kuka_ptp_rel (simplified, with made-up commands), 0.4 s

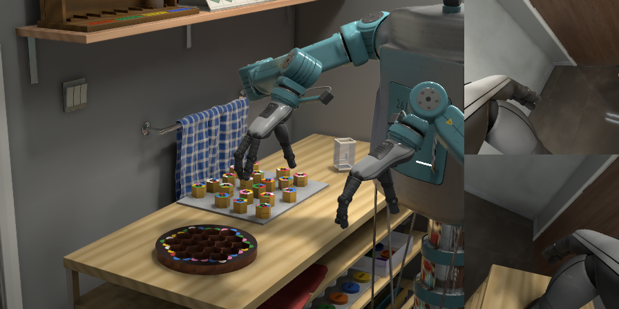R joints 70 30 -69 121 41 -97 76, 455 -69 266, -5 6 -100, 100 5 -4, 96, tips 15 -12 123, 21 106 124, 4 106 125. L joints 32 39 -26 139 30 -107 47, 413 216 258, 0 0 -100, -100 0 0, 96, tips 15 12 123, 21 -106 124, 4 -106 125. Torso joints 347. Base. Camera 1230 1255 767, -44 -85 -29, -89 46 0

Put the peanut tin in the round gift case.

R: PTP_REL {A1 -11.15, A2 -1.44, A3 11.74, A4 0.96, A5 1.55, A6 3.26, A7 -8.09}
L: PTP_REL {A1 -0.05, A2 0.03, A3 0.01, A4 -0.01, A5 -0.01, A6 0.06, A7 -0.01}
